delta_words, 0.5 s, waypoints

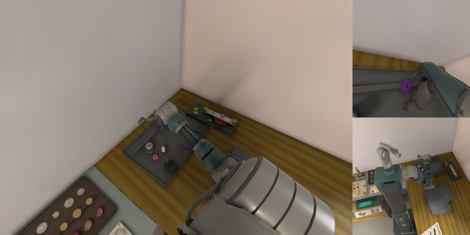R -87 649 524, 0 100 1, -36 -1 93, 30, tips 16 15 107, 16 78 107, 6 44 74, -10 40 66, -21 39 59. Base. Head -46 48. Camera 683, 0 75 67, 100 0 0

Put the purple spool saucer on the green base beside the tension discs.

R right 2 down 25 tipaway 0 close 1t500500500i500500500m500500500r500500501l500500500 B500500500
